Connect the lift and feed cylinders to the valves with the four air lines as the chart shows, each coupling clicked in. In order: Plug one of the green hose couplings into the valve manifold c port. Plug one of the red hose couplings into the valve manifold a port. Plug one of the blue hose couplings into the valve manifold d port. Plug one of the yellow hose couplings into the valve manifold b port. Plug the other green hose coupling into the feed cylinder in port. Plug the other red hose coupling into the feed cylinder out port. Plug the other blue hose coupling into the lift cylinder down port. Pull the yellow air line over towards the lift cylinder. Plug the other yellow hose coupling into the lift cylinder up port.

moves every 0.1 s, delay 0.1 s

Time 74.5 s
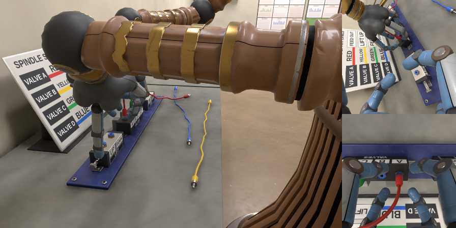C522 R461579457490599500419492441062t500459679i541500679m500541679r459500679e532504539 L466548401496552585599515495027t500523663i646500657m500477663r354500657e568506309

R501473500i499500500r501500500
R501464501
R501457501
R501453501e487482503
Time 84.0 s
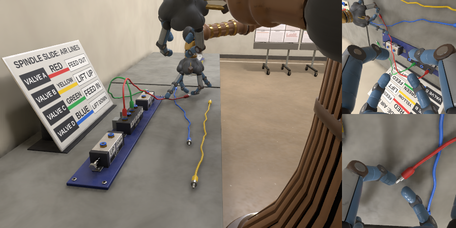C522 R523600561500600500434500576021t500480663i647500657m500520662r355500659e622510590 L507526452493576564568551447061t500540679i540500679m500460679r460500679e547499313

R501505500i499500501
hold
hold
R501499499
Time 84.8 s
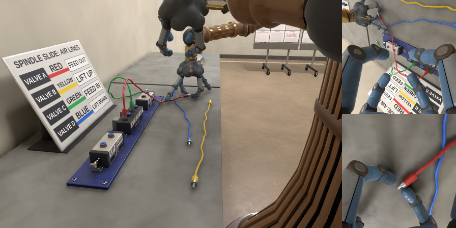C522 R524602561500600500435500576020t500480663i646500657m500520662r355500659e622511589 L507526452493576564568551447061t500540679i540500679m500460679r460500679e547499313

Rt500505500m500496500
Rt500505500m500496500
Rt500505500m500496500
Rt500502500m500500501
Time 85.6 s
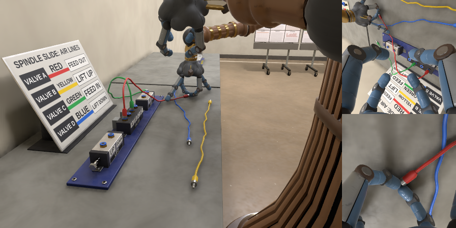C522 R524602561500600500435500576000t500491661i643500660m500511661r359500662e622511589 L507526452493576564568551447061t500540679i540500679m500460679r460500679e547499313

Rt500507495i492500506m500488491r509500507
Ri492500506r508500505
Rt500509494i492500506m500486490r507500505
Rt500511491i492500505m500483486
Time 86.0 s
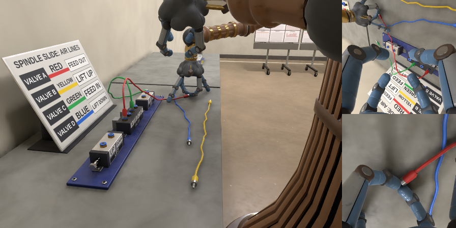C522 R524602561500600500434500576000t500491661i635500667m500511661r366500668e622510589 L507526452493576564568551447061t500540679i540500679m500460679r460500679e547499313

Rt500513489i494500504m500480483r507500505
Rt500515487i496500503m500477480r504500503
Rt500516485i493500504m500475477
Rt500517485i495500503r503500502
R501499500i497500502m500474475
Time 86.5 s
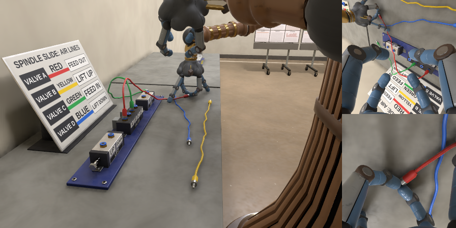C522 R524602561500600500434500576000t500491662i632500669m500511662r368500669e622510589 L507526452493576564568551447061t500540679i540500679m500460679r460500679e547499313

R501497500t500518484i494500504m500473475
R501493500t500518483m500472473
R500490500500499500500t500517484m500473475
R496488503500496500500t500515487i496500502m500478480r501500500
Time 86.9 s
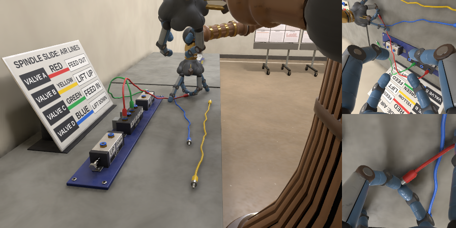C522 R524601561500600500434500576000t500492662i628500672m500511662r372500672e622510590 L507526452493576564568551447061t500540679i540500679m500460679r460500679e547499313

R492489507500493500500t500511491i495500503m500483486r502500501
R486493513500488500500t500509493i496500502m500486489r500500499
R481497517500484500500t500511491m500483486r496500497
R479498519500483500500t500513489i499500500m500480483r494500496
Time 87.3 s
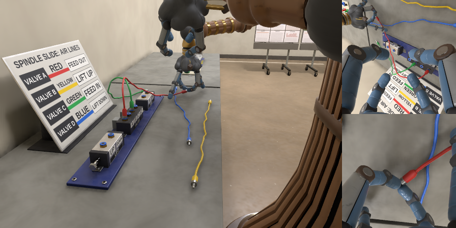C522 R519597566500600500424500565000t500491662i622500675m500511662r379500676e615505595 L507526452493576564568551447061t500540679i540500679m500460679r460500679e547499313

R479498520500483501500t500515487i499500500m500477480r493500495e475482513
R479499520500482501500t500517484i498500501m500474476
R479499520500482501500t500519482i497500501m500472473
R479499519500482501500t500520481i497500501m500471471
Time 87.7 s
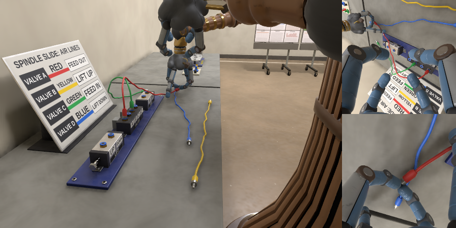C522 R509597575500600500409500542000t500492663i621500675m500511663r378500675e605498600 L507526452493576564568551447061t500540679i540500679m500460679r460500679e547499312

R479498519501482501500
R482500517501485500500i496500501
R486504513500489500500
R492508507500493501500
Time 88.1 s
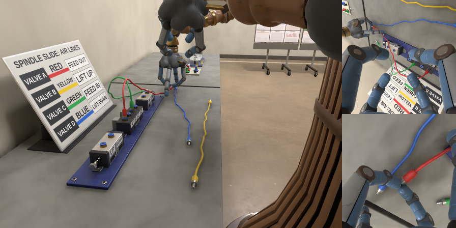C522 R501597582500600500402500521000t500492663i618500676m500511663r378500675e598494601 L507526452493576564568551447061t500540679i540500679m500460679r460500679e547499312

R497510502
R500508499
R501505500t500517484i498500501m500474476r494500496
R502504500501500500500t500516485m500475477
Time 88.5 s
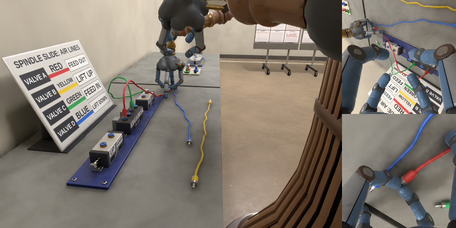C522 R498601584500600499401500514000t500492663i616500676m500511663r378500675e595495600 L507526452493576564568551447061t500540679i540500679m500460679r460500679e547499312

Rt500518483i498500501m500473474r493500496
Rt500520481m500470471
Ri499500501
Rt500519481m500471471r497500498
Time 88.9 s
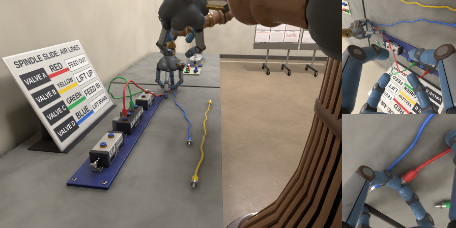C522 R498601584499600499401500514000t500492663i616500676m500511663r376500674e595495600 L507526452493576564568551447061t500540679i540500679m500460679r460500679e547499312

Rt500513486i504500498m500479479r488500492
Rt500499495i513500493m500495492r480500485
Rt500489499i519500490m500508499r483500488
Rt500488501i525500484m500511501r491500493
Rt500489503i520500485m501513504r495500496
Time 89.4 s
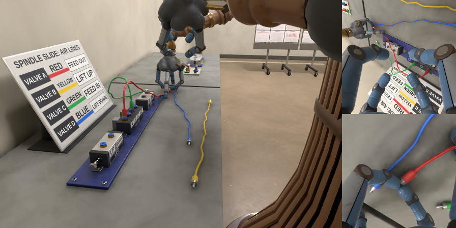C522 R498602584500600499401500514002t500488660i628500671m500510659r363500665e595495600 L507526452493576564568551447061t500540679i540500679m500460679r460500679e547499313

Rt500496502i512500490m500506503r494500495
Ri504500496m500501501r494500495
R501499499t500501500
hold
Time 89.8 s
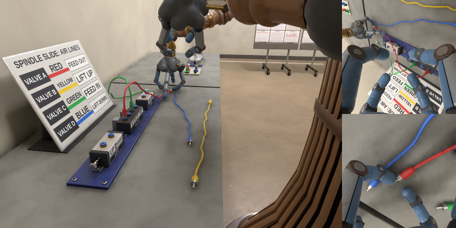C522 R498602584500600500401500514023t500479663i646500657m500521663r355500659e595495600 L507526452493576564568551447061t500540679i540500679m500460679r460500679e547499312

hold
R501495499
R501489500e498493504
R502482502
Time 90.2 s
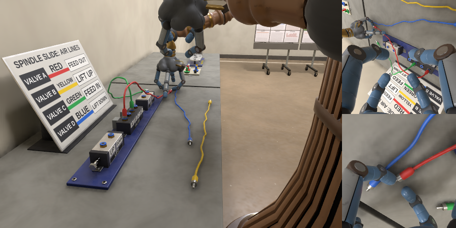C522 R498601584500600500401500514022t500479663i646500657m500520663r354500658e595495600 L507526452493576564568551447061t500540679i540500679m500460679r460500679e547499312

R504479505500499500500
R510482512500497500500
R515488521500496500500
R518496525500496500500
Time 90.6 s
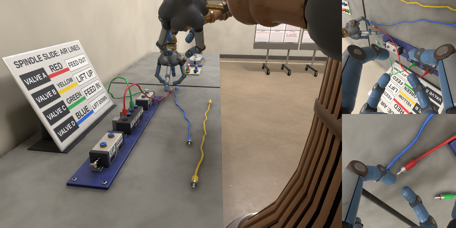C522 R501593588499600501401499511022t500479663i646500657m500520663r354500658e600489605 L507526452493576564568551447061t500540679i540500679m500460679r460500679e547499312

R517501523500496500500
R511503515e505495504
R506503507500499499500e499497502
R502501501
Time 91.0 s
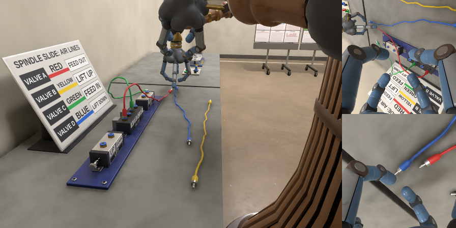C522 R507594597499600500400499507022t500479663i646500657m500520663r354500658e605487606 L507526452493576564568551447061t500540679i540500679m500460679r460500679e547499312

hold
hold
hold
hold
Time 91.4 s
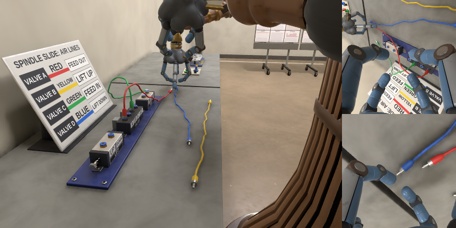C522 R507594597500600500400500506022t500479663i646500657m500520663r354500658e605487606 L507526452493576564568551447061t500540679i540500679m500460679r460500679e547499312

R502503498
R502508497
R503512496500501501500
R503513496
R503513497500501500500
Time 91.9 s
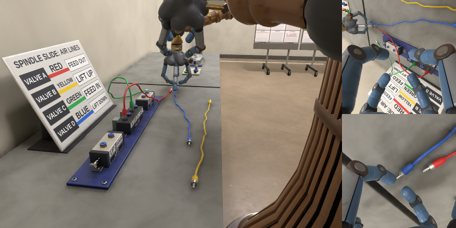C522 R508598596499600500400499507022t500479663i646500657m500520663r354500658e605490605 L507526452493576564568551447061t500540679i540500679m500460679r460500679e547499312

R501512498
R500509499
R501506499
hold
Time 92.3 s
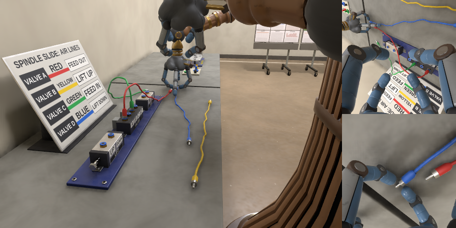C522 R508603596500600500400500508021t500480663i646500657m500520663r354500658e604493603 L507526452493576564568551447061t500540679i540500679m500460679r460500679e547499312

hold
hold
R501498499t500502501m500498501
R501496499t500504501m500496501
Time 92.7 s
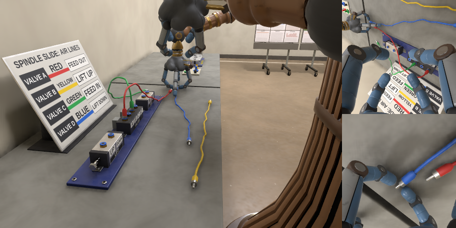C522 R508603596500600500400500508020t500480662i646500657m500520662r354500658e604493603 L507526452493576564568551447061t500540679i540500679m500460679r460500679e547499312

R501496499t500505500m500495500
Rt500505500m500494500
Rt500505500m500494500
R501498499t500505500m500495500
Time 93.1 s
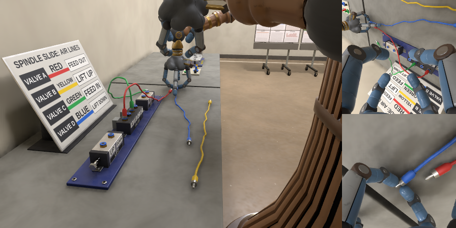C522 R508602596500600500400500508008t500487663i646500657m500514664r354500658e604492603 L507526452493576564568551447061t500540679i540500679m500460679r460500679e547499312

Rt500505500m500494499
Rt500503500m500497499
Rt500505495i497500503m500490492r502500501
Rt500510490i494500505m500483485r506500505
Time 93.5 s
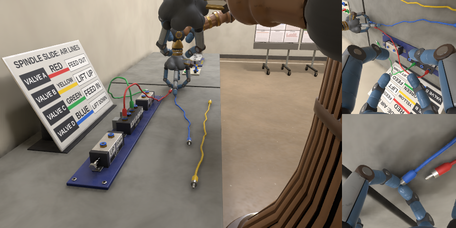C522 R508602596500600500400500508002t500490664i646500657m500511664r354500658e605492603 L507526452493576564568551447061t500540679i540500679m500460679r460500679e547499312

R501498499t500509492i492500506m500485487r508500506
R501497499i492500506m500487490r508500506
R501493500i492500506m500486489r508500506
R501488500i492500506r508500506e499493504
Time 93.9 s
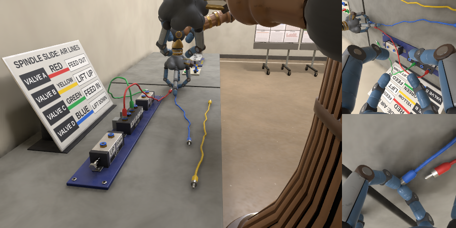C522 R508601596500600500400500508000t500491662i637500664m500509662r364500665e605492604 L507526452493576564568551447061t500540679i540500679m500460679r460500679e547499312

R501479499i492500505r508500505e500488507
R501470498i492500505r508500505e502486508
R501461498i492500505r508500505e504484509
R501456497499500500500t500511491i492500505m500483486r508500505e504482510
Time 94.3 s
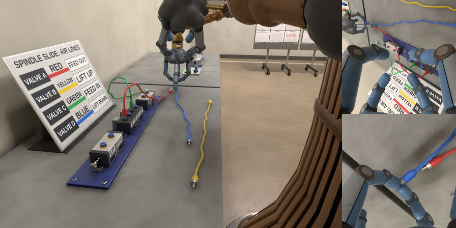C522 R508589595499600500400499508000t500491662i627500671m500509662r374500672e607486607 L507526452493576564568551447061t500540679i540500679m500460679r460500679e547499312

R502459490496500500500t500512490i492500504m500481484r509500505e504485508
R502465480494500500500i492500504r505500502e503490505
R502473469491500500500t500513489i496500502m500480482e502498501
R502480460489499500500i500500501m500479482r499500499e502505498
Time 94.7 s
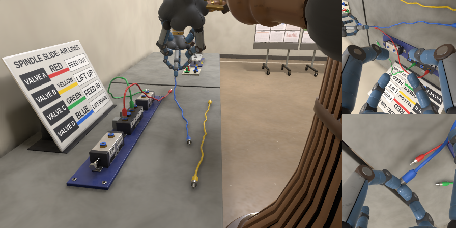C522 R508574587499600492400499508000t500491662i619500675m500509662r381500676e610481610 L507526452493576564568551447061t500540679i540500679m500460679r460500679e547499312

R503486454487499501500i503500499m500479481r497500499e502510495
R503488451486500501500t500514488m500478480r497500499e503512494
R503488450485500501500i502500499
R503488450485499501500t500515487m500477479
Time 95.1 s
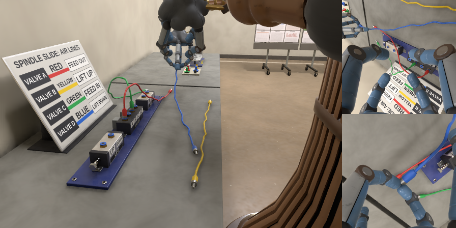C522 R509568569498597476400499507000t500491662i621500675m500509662r378500674e612484608 L507526452493576564568551447061t500540679i540500679m500460679r460500679e547499312

R503488450485499501500m500476478
R504489450485499500500t500516486i499500500m500476477r501500500 L501499500
R504489450486499500500e500517489 L502498504
R503488450486500501500t500517485i498500501m500474475r502500501e500517489 L503495510
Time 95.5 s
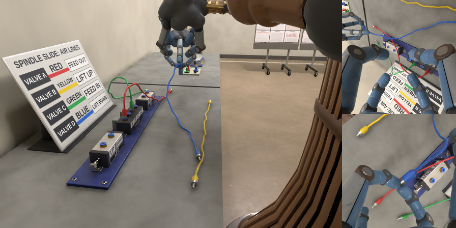C522 R511563547497590456400500506000t500491662i621500674m500509662r379500675e613492604 L507526453493576564568551447061t500540679i540500679m500460679r460500679e547499313

R503489451485500501500e500520487 L504492519
R503489451485499501500t500517484i498500501m500473474r502500501e500522485 L506489528
R503489452486499501500 L507489536
R504489452486499501500t500517485i497500501m500474475r503500501 L507492540500500501500
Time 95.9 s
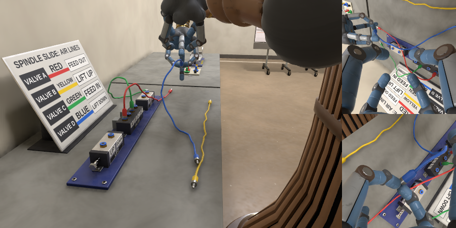C522 R511558524497578438400500505000t500491662i620500675m500509662r381500675e614500599 L509522463493576564568551447061t500540679i540500679m500460679r460500679e539501320

R504490456487500501500t500516486i497500501m500475477r503500501 L507501539
R503491463489500501500t500516485i497500501m500475476r503500501 L506512536
R502493473492500501500t500518483m500472472 L504522532
R502496483495500501500t500515486i497500501m500476477r503500501 L504528528
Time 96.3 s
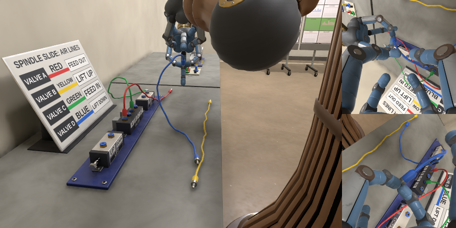C522 R512554506496566425400500505000t500491662i616500677m500509662r384500677e615510590 L511526481493577564568550446061t500540679i540500679m500460679r460500679e527507339

R502498491t500512490i494500503m500481483r506500503 L503528523
Rt500508493i495500502m500486488r505500502 L502525519
Ri499500501r501500501 L502518513
Ri502500499r498500499 L502511508e501503505
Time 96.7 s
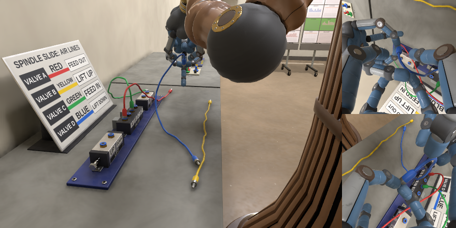C522 R513553504496564424400499505000t500491662i611500679m500509662r389500679e615511589 L511536490493577564568551446061t500540679i540500679m500460679r459500679e528512345

L501505503r502500500e500500501
Ri503500499r497500499
hold
Lr503500499
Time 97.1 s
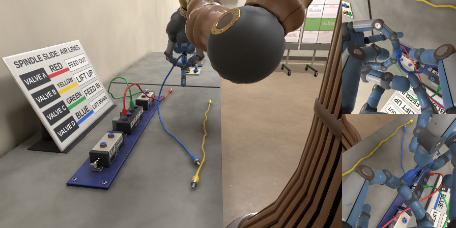C522 R513553504496564423400499505000t500491662i614500677m500509662r386500678e615511589 L511538492493576564568551447061t500540679i540500679m500460679r459500679e529513347

hold
hold
Lr503501499
R501500498
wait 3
L502503502t500494500i495500500m500504500r506500500
L503507505501500500500r505499500
L504510508t500494500i495500500m500505500r505499500
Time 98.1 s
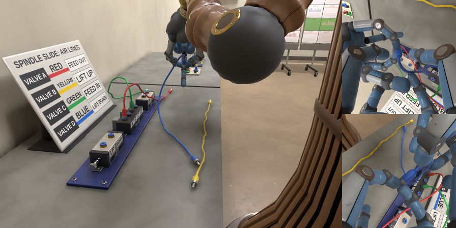C522 R513553503496564423400499505000t500491662i615500677m500509662r385500677e615511589 L512540493493576564568551447056t500537679i538500679m500461679r461501679e529514348

L504511509t500494500i495500500m500505500r506500500
L503511509t500495500i495500500m500505500r506500500
L502510507t500494500i495500500m500505500r507500499
Rt500511491m500483485 L502507505t500494500i495500500m500505500r507500499
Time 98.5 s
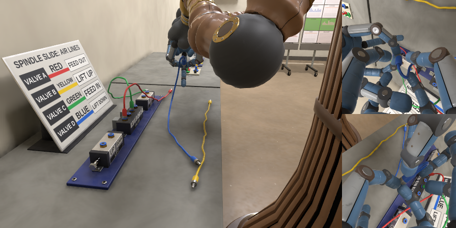C522 R513554504496564423400499505000t500491662i615500677m500509662r385500677e615511589 L512545497493576565568551447043t500530679i532500679m500467679r466500680e530516351

Rt500513489m500480482 L501505504t500494500i495500500m500505500r507500499
Rt500509492i499500500m500484487r501500500 L501503501t500494500i495500500m500505500r506500500
Rt500508493m500486488 Lt500494500i494500500m500505500r505500500
Lt500494500i494500500m500505500r505500500
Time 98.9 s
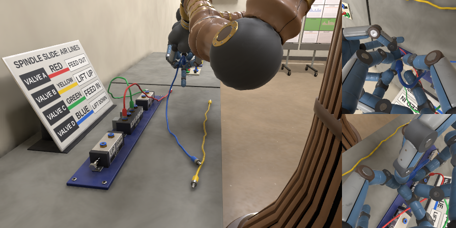C522 R513554503496564424400499505000t500491662i615500677m500509662r386500677e615511589 L513547498493576565568551447030t500522679i526500679m500473679r473500679e531517352

Ri501500500r499500500 Lt500494500i494500500m500505500r506500500
L501499499t500494500i494500500m500505500r506500500
Lt500494500i494500500m500505500r506500500
Lt500500499i494500499m500506499r507500499
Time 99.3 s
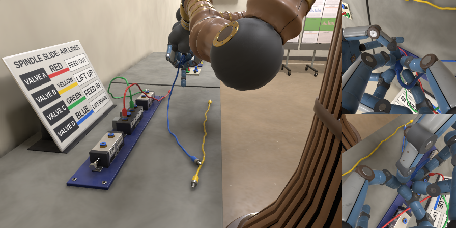C522 R513553503496564424400499505000t500491662i615500677m500509662r385500677e615511589 L513547498493576565568551447020t500517680i520500679m500478679r478500680e531517352

R501499498t500510492m500484486 Li494500499m500506500r507500499
Rt500512490m500481483 Li499500499m500505500r507500499
Rt500508493i499500500m500485488r501500500 Lm500505500r506500499
Li497499499m500502499r502500499
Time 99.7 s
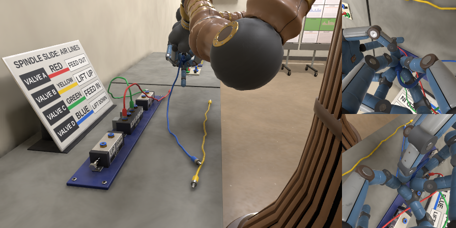C522 R513553503496564423400499505000t500491662i615500677m500509662r385500677e615511589 L513547498493576565568551447014t500517679i517501680m500483679r484500680e531517352

Lt500488493i480499489m500517489r518500489
Ri501500500r499500500 Lt500479487i468499479m499529479r529500479
Lt500476485i465499475m500533476r533500475
Lt500478486
